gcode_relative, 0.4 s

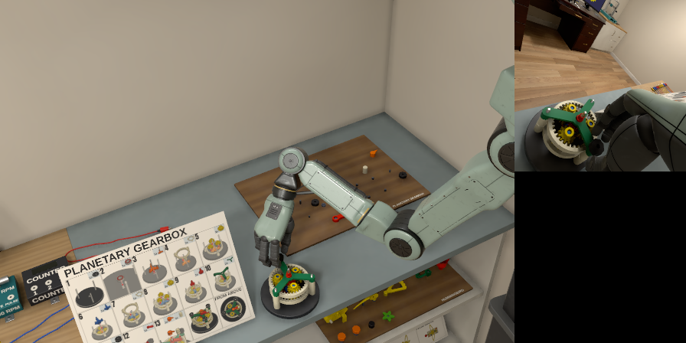R 398 408 102, -1 1 -100, -64 77 1, 33, tips 19 30 149, 31 82 150, 8 82 150, -13 49 80. Base. Camera -620 694 1271, 75 -18 -64, -30 -95 -8

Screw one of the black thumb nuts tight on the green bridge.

G91 G1 X-0.2 Y-0.1 Z-0.8 A0.0 B0.0 C0.0 S18.4
M100 (thumb) 0.0 6.6 0.0
M100 (index) 0.1 -9.9 -1.2
M100 (middle) 0.0 -7.5 0.0
